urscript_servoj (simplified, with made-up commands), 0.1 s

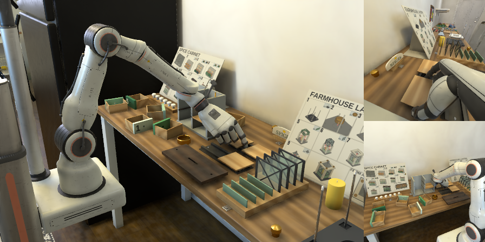R joints -2 16 114 -79 48 139, 685 -109 26, 51 2 -86, 2 -100 -1, 69, tips 21 4 177, 21 129 178, 9 61 96, -14 58 86, -30 58 77. Torso joints 363. Base. Camera -219 -1158 694, 48 78 -39, 85 -53 -2
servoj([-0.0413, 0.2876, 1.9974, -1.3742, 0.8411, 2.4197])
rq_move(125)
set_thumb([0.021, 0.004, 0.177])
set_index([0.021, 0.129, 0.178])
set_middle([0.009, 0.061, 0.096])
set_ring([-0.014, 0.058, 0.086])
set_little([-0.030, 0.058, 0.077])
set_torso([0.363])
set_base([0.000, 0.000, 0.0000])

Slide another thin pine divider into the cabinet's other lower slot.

servoj([-0.0416, 0.2855, 1.9977, -1.3735, 0.8428, 2.4170])
rq_move(153)
set_thumb([0.022, 0.023, 0.177])
set_index([0.022, 0.109, 0.179])
set_middle([0.009, 0.061, 0.092])
set_ring([-0.014, 0.059, 0.082])
set_little([-0.030, 0.059, 0.074])
set_base([0.000, 0.000, -0.0003])
